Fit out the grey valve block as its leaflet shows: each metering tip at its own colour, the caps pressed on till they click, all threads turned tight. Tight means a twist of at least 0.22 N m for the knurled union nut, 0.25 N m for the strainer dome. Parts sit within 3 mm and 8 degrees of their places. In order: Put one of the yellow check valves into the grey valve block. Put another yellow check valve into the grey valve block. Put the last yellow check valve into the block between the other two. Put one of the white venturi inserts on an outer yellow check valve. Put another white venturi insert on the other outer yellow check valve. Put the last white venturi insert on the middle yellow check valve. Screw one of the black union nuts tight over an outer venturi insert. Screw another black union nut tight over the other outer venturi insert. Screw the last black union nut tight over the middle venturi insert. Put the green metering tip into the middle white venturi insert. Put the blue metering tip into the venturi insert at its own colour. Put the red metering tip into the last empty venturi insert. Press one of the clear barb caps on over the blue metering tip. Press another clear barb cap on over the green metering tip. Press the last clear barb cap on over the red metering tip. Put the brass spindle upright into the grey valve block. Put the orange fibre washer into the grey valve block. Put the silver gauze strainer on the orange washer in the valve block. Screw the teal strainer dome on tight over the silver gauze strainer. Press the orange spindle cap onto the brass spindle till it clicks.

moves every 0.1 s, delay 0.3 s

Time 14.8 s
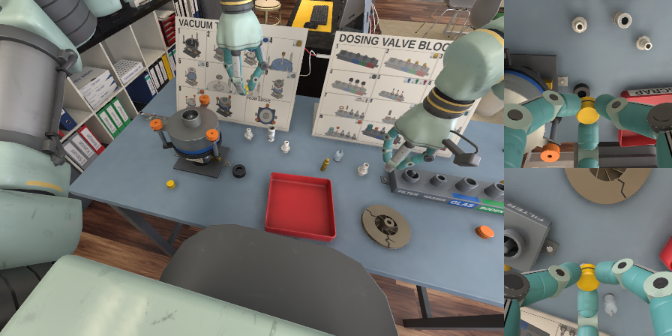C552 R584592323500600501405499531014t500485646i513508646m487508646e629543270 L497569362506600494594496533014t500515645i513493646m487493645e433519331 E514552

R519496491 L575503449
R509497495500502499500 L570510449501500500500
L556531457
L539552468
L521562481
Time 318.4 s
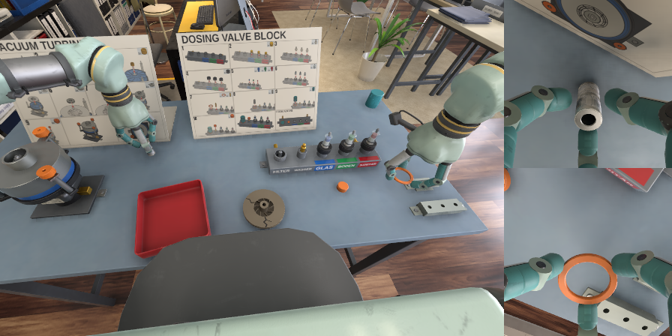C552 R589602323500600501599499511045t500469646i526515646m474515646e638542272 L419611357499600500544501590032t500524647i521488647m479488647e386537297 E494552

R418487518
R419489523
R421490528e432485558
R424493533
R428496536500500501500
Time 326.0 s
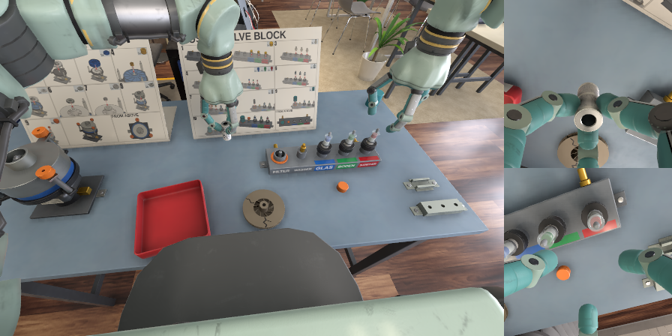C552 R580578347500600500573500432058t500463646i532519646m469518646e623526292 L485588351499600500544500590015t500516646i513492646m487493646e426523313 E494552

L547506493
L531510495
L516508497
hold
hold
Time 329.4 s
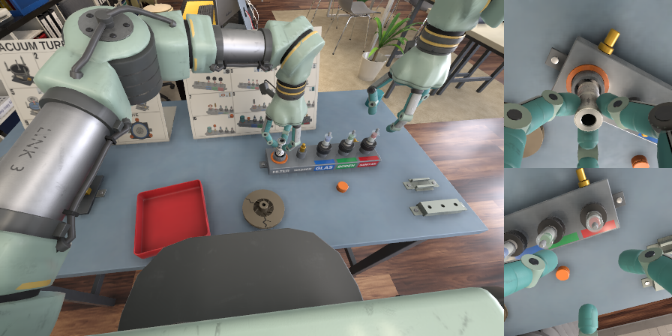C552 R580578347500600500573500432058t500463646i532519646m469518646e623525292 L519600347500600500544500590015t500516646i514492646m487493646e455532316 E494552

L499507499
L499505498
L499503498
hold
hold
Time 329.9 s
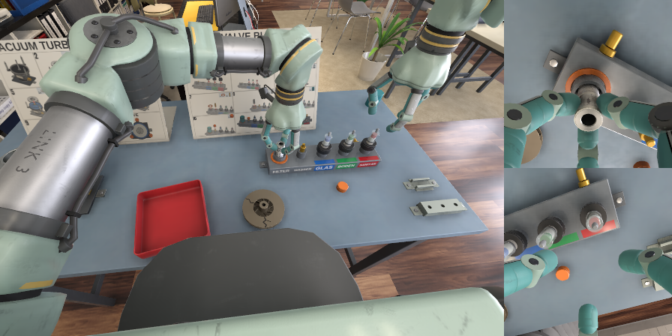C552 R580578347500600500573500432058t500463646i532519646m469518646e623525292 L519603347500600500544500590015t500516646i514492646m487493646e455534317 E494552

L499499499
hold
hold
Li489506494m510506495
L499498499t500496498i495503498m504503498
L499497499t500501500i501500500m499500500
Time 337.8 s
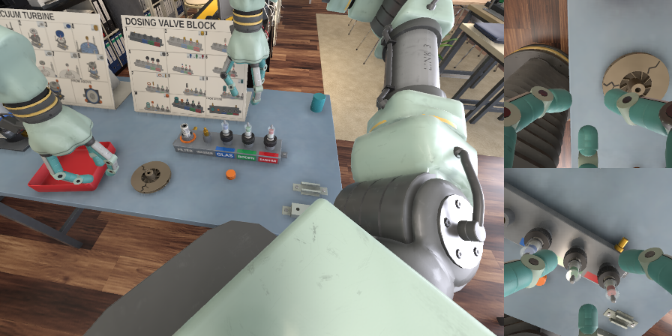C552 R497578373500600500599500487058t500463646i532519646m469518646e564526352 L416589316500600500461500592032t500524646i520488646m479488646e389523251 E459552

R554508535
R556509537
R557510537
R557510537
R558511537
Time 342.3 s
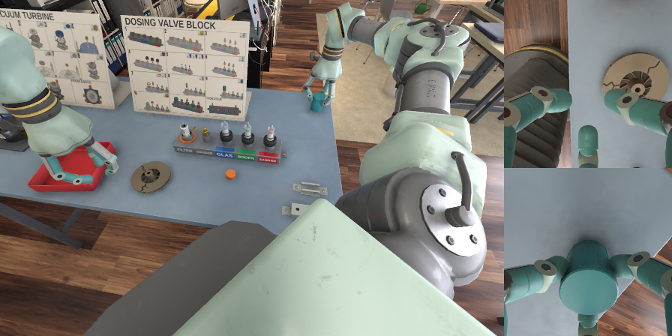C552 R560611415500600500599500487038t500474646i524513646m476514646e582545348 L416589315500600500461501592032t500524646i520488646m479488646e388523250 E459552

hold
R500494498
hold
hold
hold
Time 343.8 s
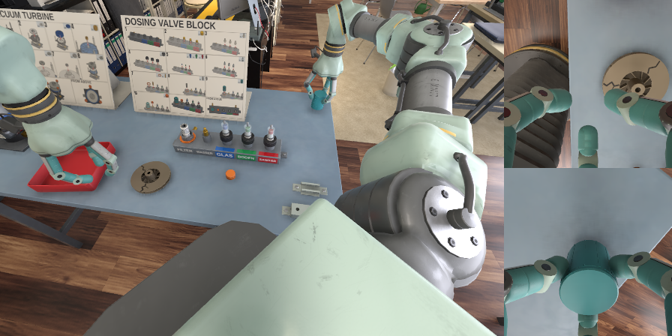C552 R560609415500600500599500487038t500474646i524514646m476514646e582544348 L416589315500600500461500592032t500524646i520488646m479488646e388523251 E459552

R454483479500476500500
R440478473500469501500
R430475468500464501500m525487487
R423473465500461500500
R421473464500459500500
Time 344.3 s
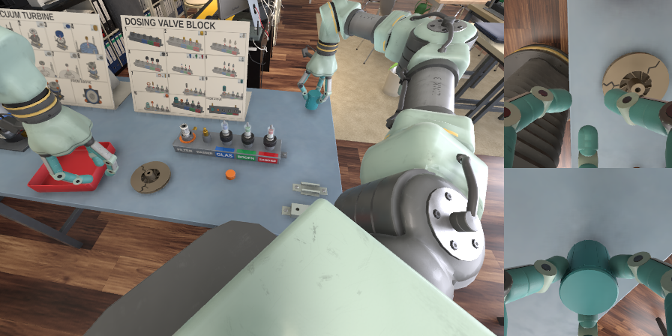C552 R552606412500600500600500501038t500474646i524514646m476514646e582542347 L416589315500600500461501592032t500524646i520488646m479488646e388523250 E459552

R420473464500458500500
R420474463499458500500
R419474463499458500500
R419474463499459500500e446475512
R418475463499459501500e442475510
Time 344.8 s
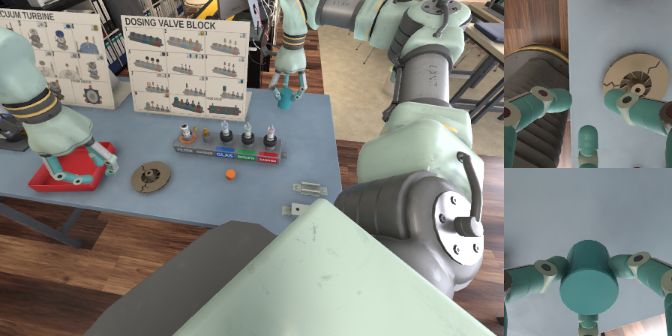C552 R524597400500600500586500551038t500474645i524514646m476514646e575536350 L416589315500600500461501592032t500524646i520488646m479488646e388523251 E459552

R419476463500459501500
R419477463500458501500
R418478463500458501500t500518492i474488486
R418480464500458500500
R420483464500460500500
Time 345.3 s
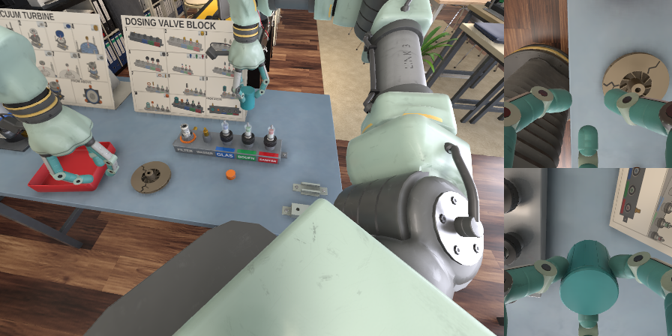C552 R492588386500600499546500589038t500474645i524514646m476514646e555526354 L416589315500600500461501592032t500524646i520488646m479488646e389523251 E459552

R428488467500464500500
R439493472500469501500
R455499479500477501500
R470504485500483501500
R484504491
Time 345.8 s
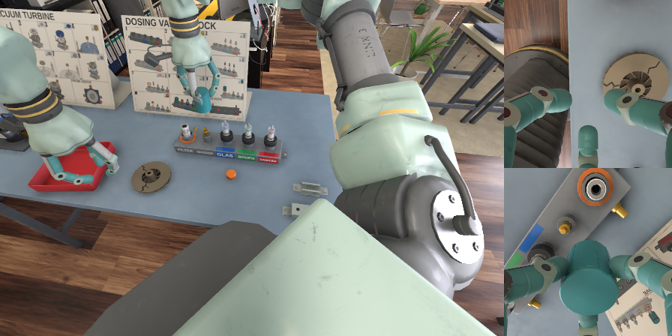C552 R461581373501600500493500600038t500474645i524514645m476514646e529519354 L417589315500600500461501592032t500524646i520488646m479488646e389523251 E459552

hold
hold
Rm526488486
hold
hold
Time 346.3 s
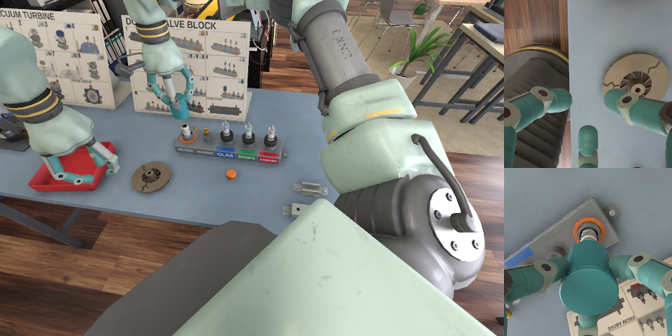C552 R449582367500600500470501595038t500474645i524514645m476514646e518519352 L417589315500600500461500592032t500524646i520488646m479488646e389523251 E459552

hold
hold
R501499499
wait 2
R501509498
R501520498
R501533498
R501540498
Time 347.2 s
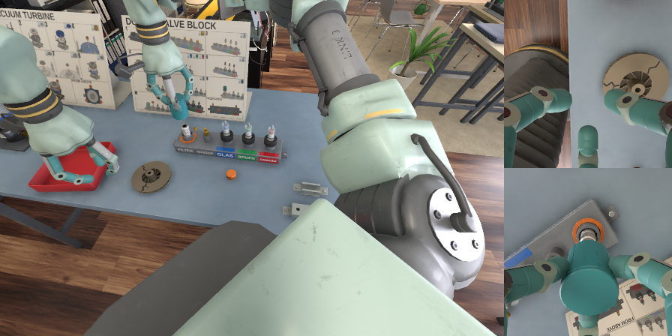C552 R449582367500600500470500595038t500474645i524514645m476514646e518520352 L417589315500600500461500592032t500524646i520488646m479488646e389523251 E459552

R501540498
R500534498
R500524498
R500516498
R500510499
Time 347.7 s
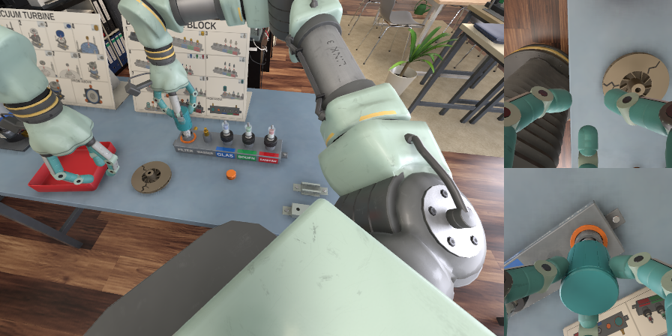C552 R449594367500600500470501595038t500474645i524514645m476514646e518526354 L417589316500600500461500592032t500524646i520488646m479488646e389523251 E459552

R500506499
R500503499
hold
hold
R500500498500511500500
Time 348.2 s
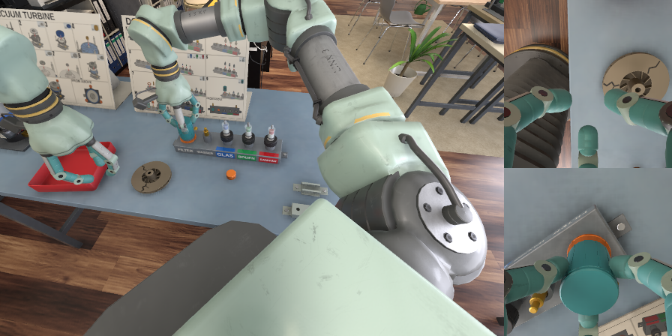C552 R449601367500600500470500595038t500474645i524514645m476514646e518531355 L417589315500600500461500592032t500524646i520488646m479488646e389523251 E459552

R500500498500525500500
R501500498500545500500
R501500498500561500500
R501500498500572500500
R501500499500577500500
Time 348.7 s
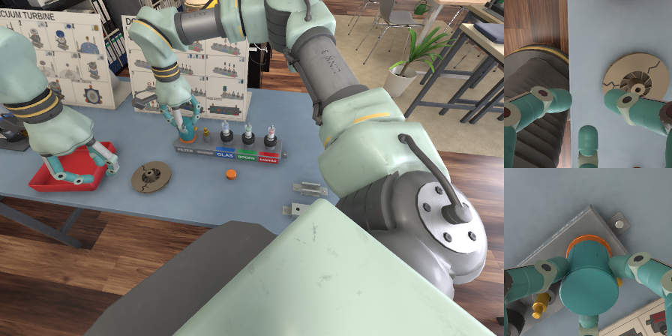C552 R449602367500600500483500599038t500474645i524514645m477514645e518531356 L417589316500600500461500592032t500524646i520488646m479488646e389523251 E459552

R501500499500579500500
R501500499500580500500
R501500498500580500500
R501500498499580500500
R501500498500580500500
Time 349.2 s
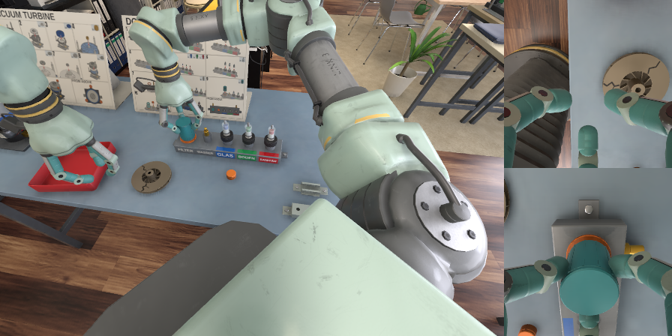C552 R449602367500600500571500571038t500474645i524514645m477515645e519533356 L417589316500600500461500592032t500524646i520488646m479488646e389523251 E459552

R501500498500580500500t500517493i473489486
R501500498500580500500
R501500498500580500500
R501500498500580500500
R501500498499580500500
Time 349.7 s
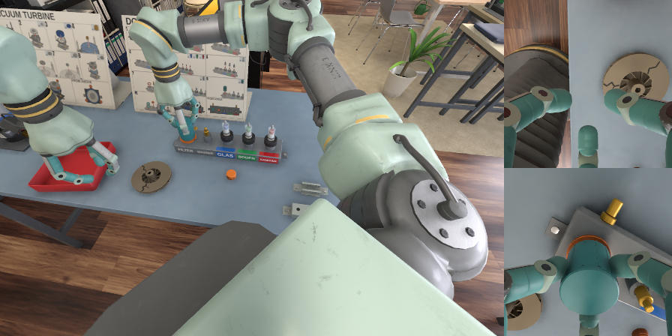C552 R449602367499600500596501472038t500474645i524513645m477515645e519536357 L417589315500600500461500592032t500524646i520488646m479488646e389523251 E459552

R501500497499580500500
R501500497499580500500
R501500497500580500500
R501500497500580500500
R501499497500580500500i473490487m525487487
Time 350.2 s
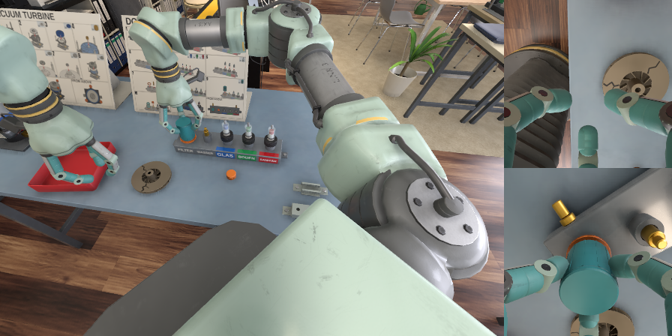C552 R449602367499600501522501402038t500474646i524513645m477514645e519539357 L417589315500600500461500592032t500524646i520488646m479488646e389523251 E459552

R501499497499579500500
R500499497499579500500
R500500497499580500500
R500500497500580499500
R500500497500576499500
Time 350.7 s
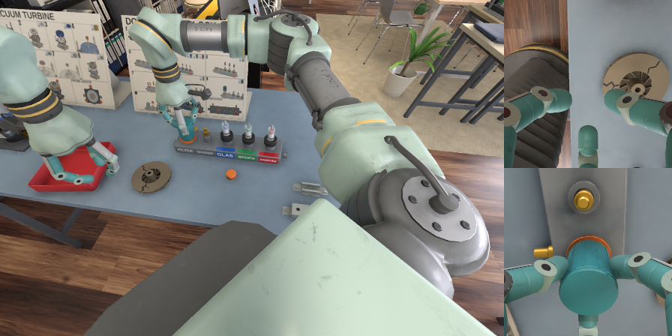C552 R449602367500600501425500433038t500474645i523514645m476514645e519544358 L417589315500600500461500592032t500524646i520488646m479488646e389523251 E459552

R500499498500556500500
R500499498500533500500
hold
hold
hold
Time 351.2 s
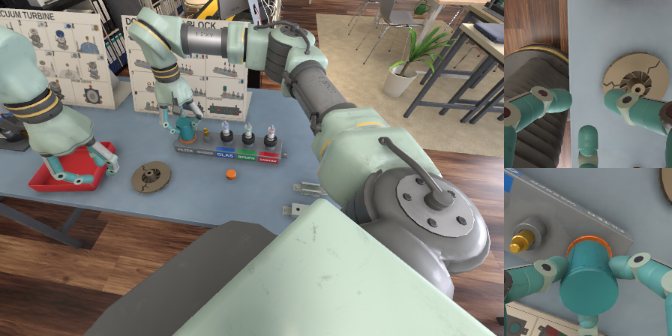C552 R449602367501600500403500522038t500474645i523514645m476514645e519548358 L417589315500600500461500592032t500524646i520488646m479488646e389523251 E459552

hold
R500499498500498500500t500513495i479491491m520490491
R500499498500494500500t500504499i493497498m507496498
R500499498500484500500t500499500i501500500m499500500
R500499498500471500500t500498500i502501500m499501500
R500499498500454501500t500497500i503501500m499502500
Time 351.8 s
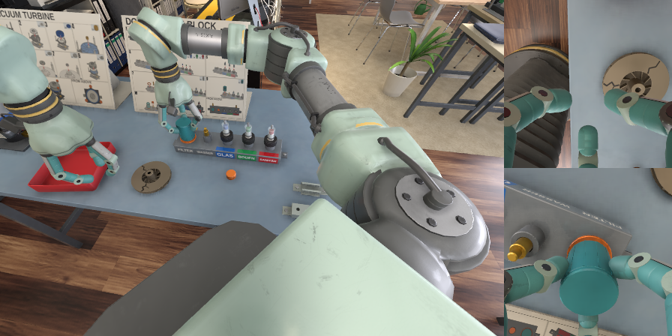C552 R449602367501600500404501529038t500474645i523514645m476514645e519549358 L417589315500600500461500592032t500524646i520488646m479488646e389523251 E459552

R500498498500439501500t500497500i503501500m499502500
R500498498500430501500i502501500m499502500
R500497498500425500500
R500498498500424500500t500498500i501500500
R500498499500423500500t500498500i502500500m499500500
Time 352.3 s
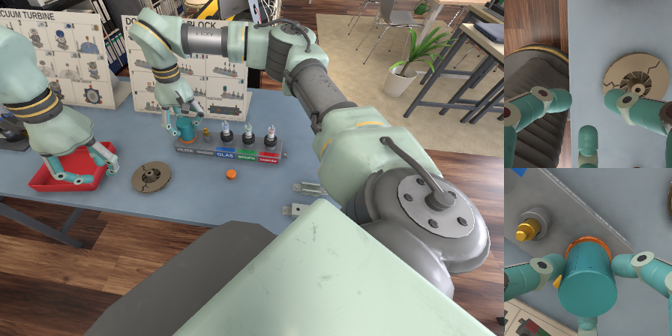C552 R449602367500600500401500488046t500470646i526516646m473515646e519547358 L417589316500600500461501592032t500524646i520488646m479488646e389523251 E459552

R500498499500423500500t500498501i502501501
R500498499500423500500t500498501m498501501
R500498498500423500500
R500498498500423500500
R500498498500423501500
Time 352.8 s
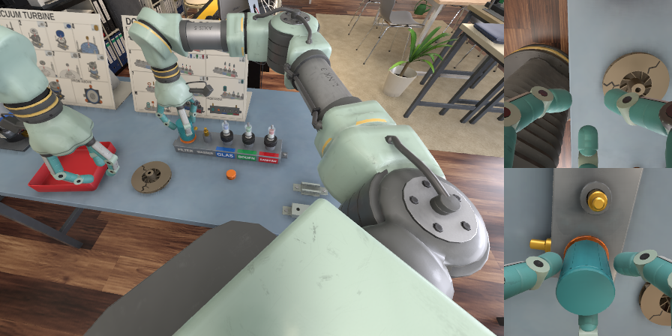C552 R449602367500600500458500409050t500467646i529517646m472516646e519542358 L417589316500600500461500592032t500524646i520488646m479488646e389523251 E459552

R500499498500423501500
R500498499500423501500
R500499499500423500500
R501498499500423500500
R500498499501422500500
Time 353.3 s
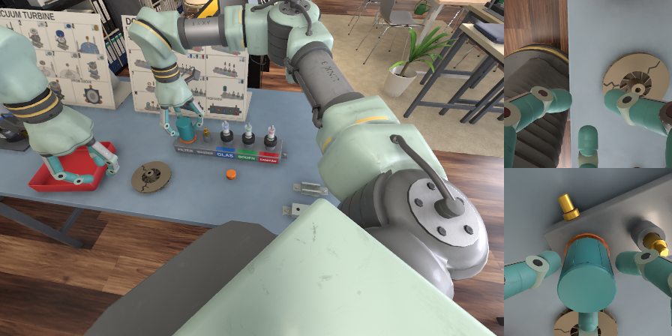C552 R449602367500600499556500417053t500466647i529518647m470517647e519538357 L417589316500600500461500592032t500524646i520488646m479488646e389523251 E459552

R501498499500423500500
R500499498500422500500
R501499498500423500500
R500498499500423501500
R500499499500423501500
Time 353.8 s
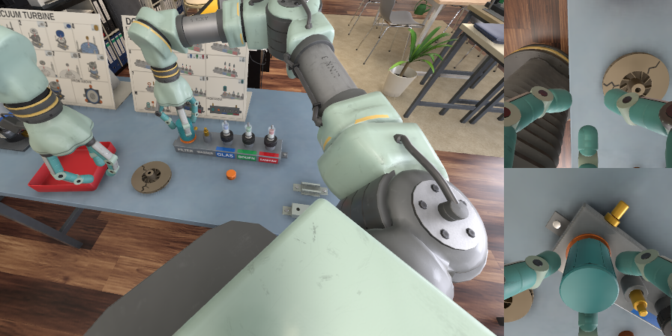C552 R449602367500600500600500506053t500466647i529518647m470517647e518534356 L417589315500600500461500592032t500524646i520488646m479488646e389523251 E459552

R500498499500423500500
R500498498500423500500
R500498498500423500500
R501499498500423500500
R501499498500426500500
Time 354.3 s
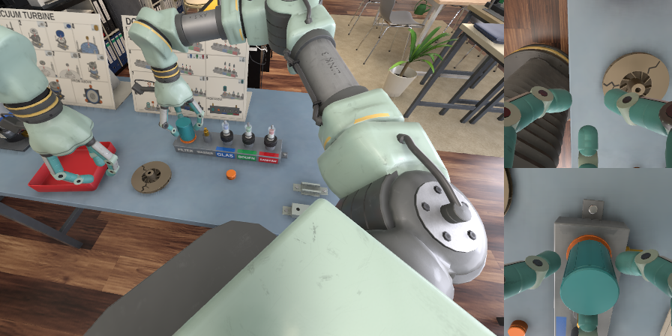C552 R449602367500600500546500589053t500466647i529518647m470517647e518532356 L417589315500600500461500592032t500524646i520488646m479488646e389523251 E459552

R500498499500445500500
hold
R500498499500486500500
hold
hold
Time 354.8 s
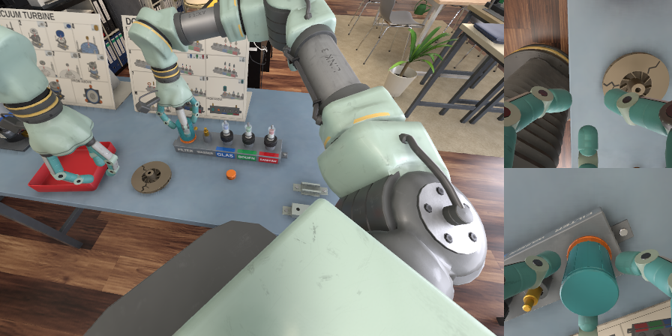C552 R449602367500600500452500588053t500466647i529518647m470517647e518530355 L417589315500600500461500592032t500524646i520488646m479488646e389523251 E459552

hold
R501499498500502500500t500505500i497497500m504497500
R501499499500504500500t500506500i496497500m505497500
R501499499500507500500t500506500i496497500m505497500
R500499499500510500500t500505500i496498500m505497500
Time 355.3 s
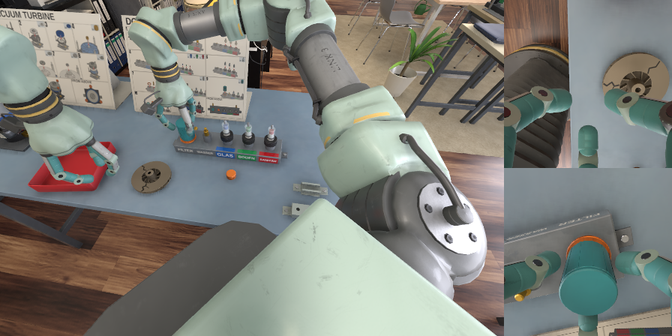C552 R449602367500600500441500581052t500466647i529517647m470517647e517530355 L417589316500600500461500592032t500524646i520488646m479488646e389523251 E459552

R500498498500520500500t500502499i497499499m504498498
R500499498500533500500t500509496i488494495m513492494
R500499498500550500500t500516493i480489491m520488490
R500498498500565500500t500517493i478488490m522486489
R500498498501575500500t500519491i475487487m525484486
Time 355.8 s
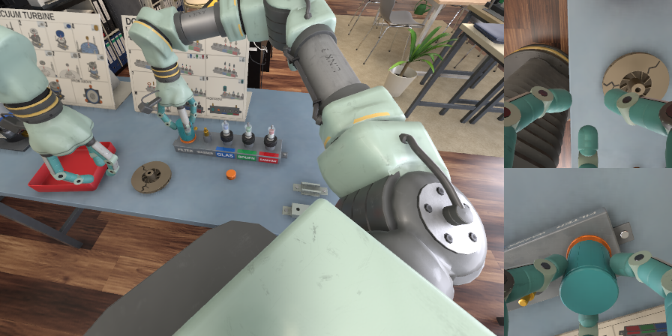C552 R449602367500600500454500589041t500472647i526514647m475515647e518530355 L417589315500600500461500592032t500524646i520488646m479488646e389523251 E459552

R500498498501580500500t500520491
R500498498500582500500
R501498499500583500500t500519492
R501498499500583500500
R501498498500583500500
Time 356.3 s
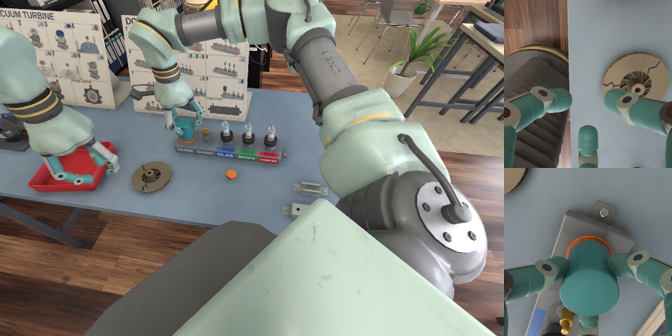C552 R449602367500600500540500592038t500474646i525513646m477514646e518531355 L417589315500600500461501592032t500524646i520488646m479488646e389523251 E459552

R501498498500583500500
R501498498500583500500
R501498498500583500500t500519492i474489487m523485487
R501497498500583500500
R501498498500583500500
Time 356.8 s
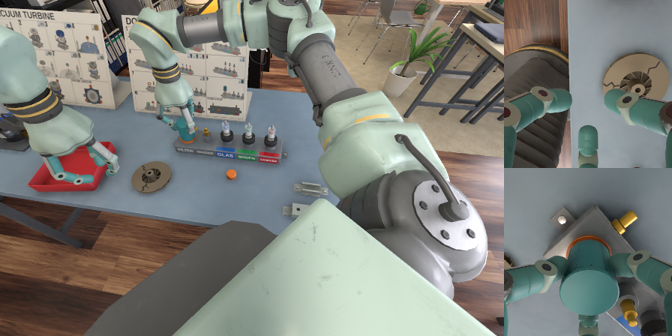C552 R449602367500600500600500506038t500474646i525513646m477514646e519534356 L417589315500600500461501592032t500524646i520488646m479488646e389523251 E459552

R501498497500582500500
R501497497499582500500
R501498497499582500500e497514501
R501497497499583500500t500519492i476489488m523486488
R501497497500583499500
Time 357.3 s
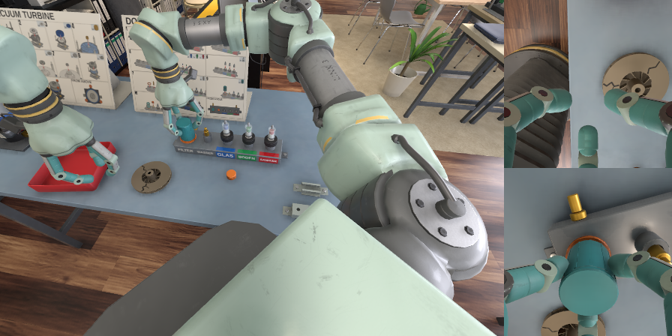C552 R449602367499600500550501413038t500474646i524513646m476513646e519537357 L417589315500600500461501592032t500524646i520488646m479488646e389523251 E459552

R501497497500583499500
R500498497500583500500
R500498497500583500500
R500498497500583500500t500518492i477490489m523487488
R500497497500583500500
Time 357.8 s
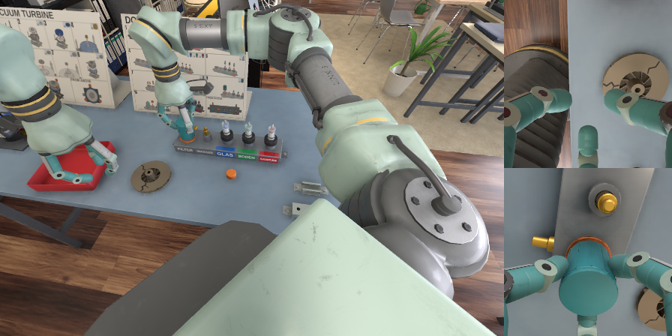C552 R449602367500600500445500416038t500474646i524513646m476513646e520541357 L417588315500600500461501592032t500524646i520488646m479488646e389522250 E459552

R500497497500578500500
R500497498500558500500
R500497498500534500500
hold
Ri477488488m524486487
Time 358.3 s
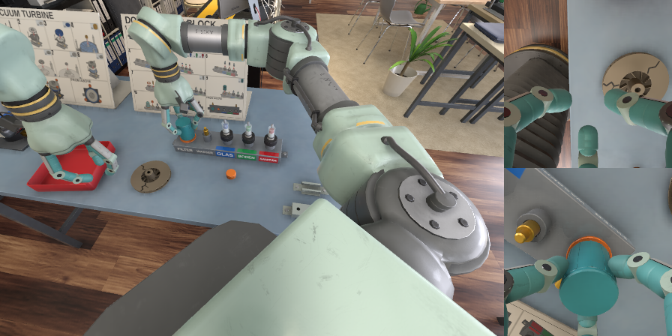C552 R449602367500600500400500509038t500474646i524514646m476513646e519546358 L417588315500600500461501592032t500524646i520488646m479488646e389522250 E459552

hold
hold
R500497498500498500500t500514494i482491492m519490491
R500497498500494500500t500505499i494497498m507496498
R500497498500484500500t500499500i501500500m499500500
R500497498500471500500t500498500i502501500m499501500
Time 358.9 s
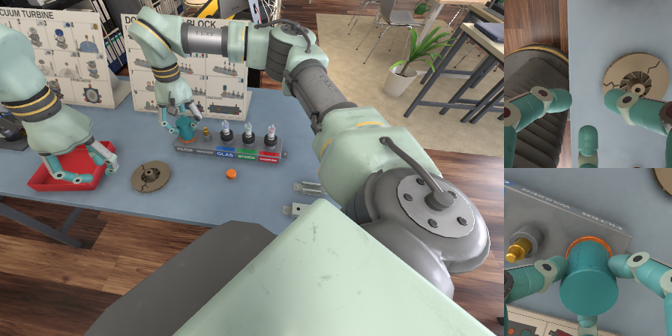C552 R449602367500600500404500529038t500474646i524514646m476513646e519548358 L417588315500600500461501592032t500524646i520488646m479488646e389522251 E459552

R500498498500454500500t500497500i503501500m498502500
R500498498500439500500t500496500i504502500m498502500
R500499498500430500500t500495500m497503500
R500499498500425500500
R500499499500423500500
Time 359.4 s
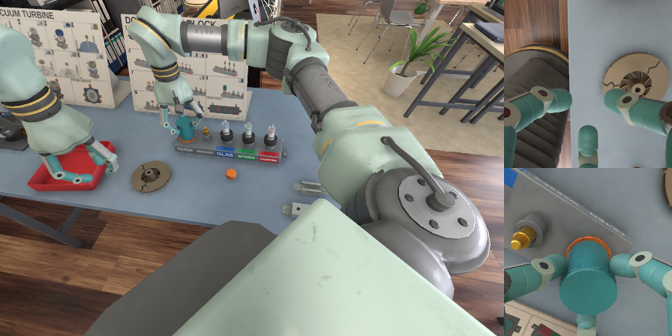C552 R449601367500600500400500504044t500471646i526515646m473515647e519546358 L417588315500600500461500592032t500524646i520488646m479488646e389522251 E459552

R500499498500423500500i501501500
R500498499500423500500
R500498498500423500500
R500498499500423500500
R500499498500422500500
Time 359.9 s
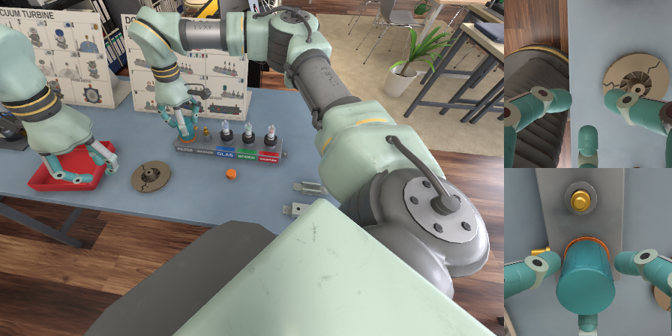C552 R449602367500600500441500419052t500466646i529517646m470517647e519542357 L417588315500600500461501592032t500524646i520488646m479488646e389522251 E459552

R500499498500422500500
R500498499500422500500
R501498499500423500500
R501498499500423500500
R500498499500423501500
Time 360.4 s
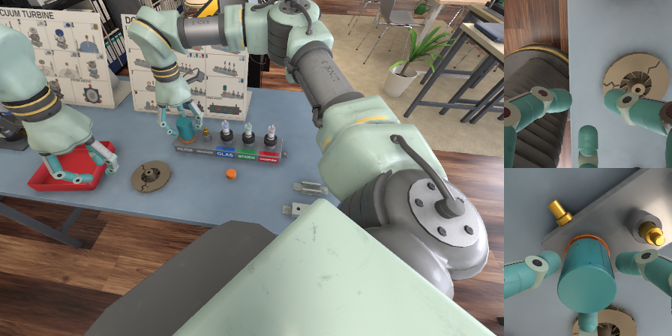C552 R449602367500600500539500408053t500466646i530517646m470517647e519538357 L417588315500600500461500592032t500524646i520488646m479488646e389522251 E459552

R500499498500422500500
R500499498500422500500
R501498498500423500500
R501498499500423500500
R501498499500423500500
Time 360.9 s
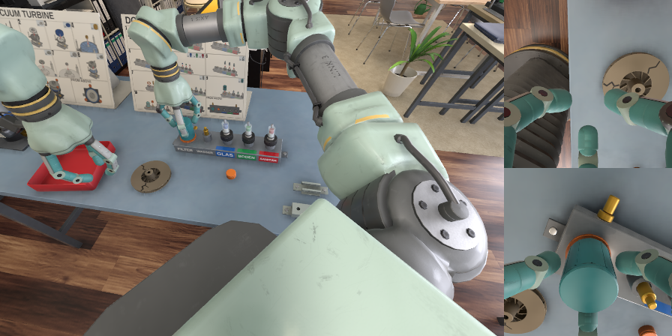C552 R449602367500600500599500487053t500466646i530517646m470517647e518534356 L417588316500600500461500592032t500524646i520488646m479488646e389522251 E459552

R500498499500422500500
R500499499500422500500
R500499498500422500500
R500499498500423500500
R500498498500423500500
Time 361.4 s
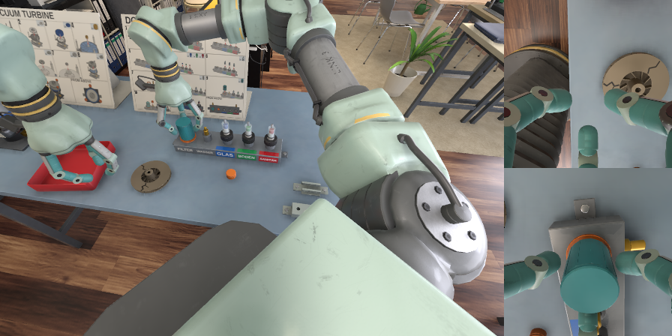C552 R449602367500600500562500578053t500466646i530517646m470517647e518531356 L417588316500600500461500592032t500524646i520488646m479488646e389522251 E459552

R500498499500427500500
R500498499500445500500
hold
hold
hold
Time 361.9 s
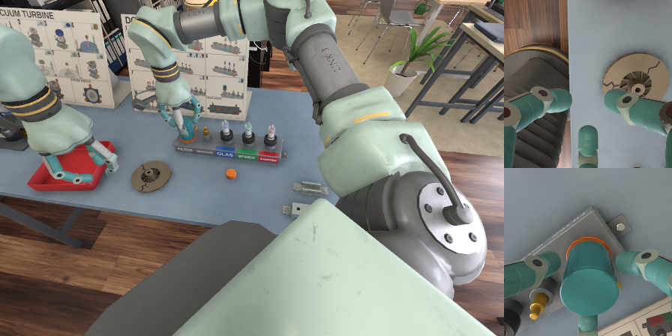C552 R449602367500600500465500594053t500466646i530517646m470517647e518529355 L417588316500600500461500592032t500524646i520488646m479488646e389522251 E459552

hold
hold
R501499499500502500500t500504500i497498500m504498499
R502499499500504500500t500505500i496498500m505497499
R502499499500506500500i496498500m505497500
R501499499500510500500t500505500i496498500m504498500
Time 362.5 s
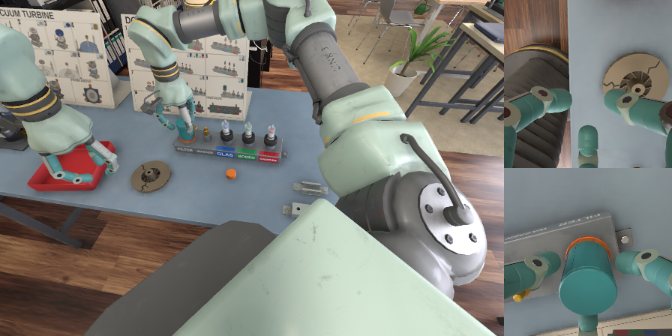C552 R449602367500600500440500580053t500466646i530517646m470517647e517529355 L417588316500600500461500592032t500524646i520488646m479488646e389522251 E459552

R500498498500520500500i497498500m504498500
R500499498500533500500t500501499i498499499m502498499
R500499498500550500500t500508497i488493495m512492495
R500499498500565500500t500516493i478488490m522486489
R501498498500575500500t500520491i473486486m526484485
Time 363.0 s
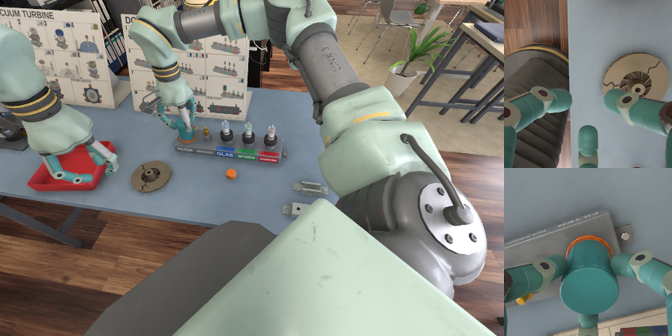C552 R449602367500600500449500586042t500472647i526515647m475515647e518529355 L417588315500600500461500592032t500524646i520488646m479488646e389522251 E459552

R501498498500580500500m525484486
R501498498500582500500
R501498498500583500500i474488487
R501498498500583499500
R501498498500583499500i473488487
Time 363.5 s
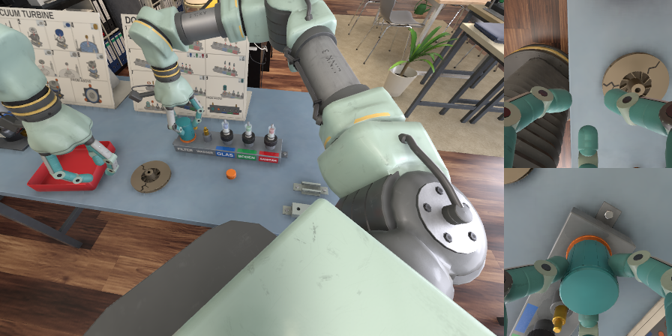C552 R449602367500600500528500596038t500474645i525513646m477514646e518531355 L417588315500600500461501592032t500524646i520488646m479488646e389522251 E459552

R501498498500583499500
R501498498500583500500
R501498498500583500500
R501498498500583500500
R501498498500583500500
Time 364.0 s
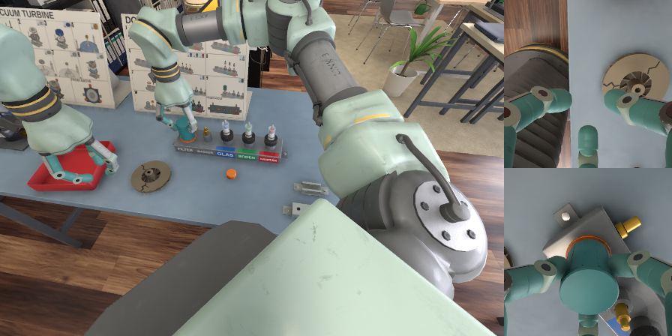C552 R449602367500600500598500519038t500474645i525513646m477514646e519533356 L417588315500600500461501592032t500524646i520488646m479488646e389522251 E459552

R501498498500583500500e499513502
R501498498500583500500
R501497497500583500500i474490487
R501498497500584500500
R501498497500583500500
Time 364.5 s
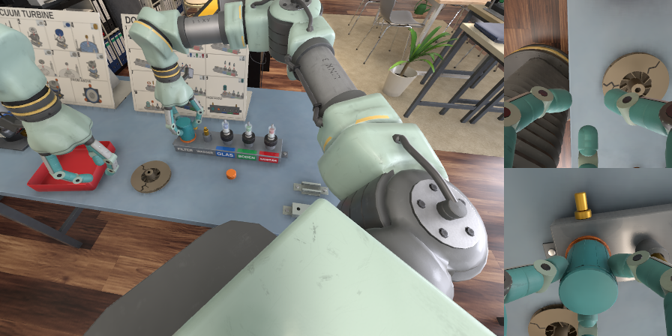C552 R449602367499600500561500421038t500473646i524513646m476513646e519537357 L417588315500600500461500592032t500524646i520488646m479488646e389522251 E459552

R501498497499583500500
R501497497499583500500
R501497497499583500500
R500497497500583500500
R500498498500583499500
